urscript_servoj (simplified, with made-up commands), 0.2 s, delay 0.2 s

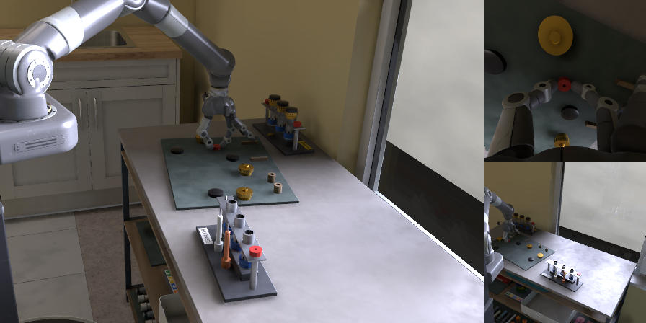R joints -26 65 -27 72 16 59 -16, 720 123 35, 0 0 -100, 99 -13 0, 23, tips 0 -26 176, 30 125 157, 0 21 178, -30 125 157. Torso joints 816. Base. Camera -284 -1272 759, 57 71 -42, 80 -60 6
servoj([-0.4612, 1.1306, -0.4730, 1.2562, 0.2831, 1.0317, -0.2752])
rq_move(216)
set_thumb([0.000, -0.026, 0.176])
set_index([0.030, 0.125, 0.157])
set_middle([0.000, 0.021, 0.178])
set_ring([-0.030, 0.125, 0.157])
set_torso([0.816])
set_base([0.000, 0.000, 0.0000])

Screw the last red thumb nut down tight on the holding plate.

servoj([-0.4511, 1.0392, -0.4790, 1.3675, 0.2758, 1.0115, -0.3679])
rq_move(244)
set_thumb([0.000, -0.017, 0.173])
set_index([0.030, 0.112, 0.167])
set_middle([0.000, 0.007, 0.173])
set_ring([-0.030, 0.112, 0.167])
set_torso([0.815])
set_base([0.000, 0.000, 0.0001])
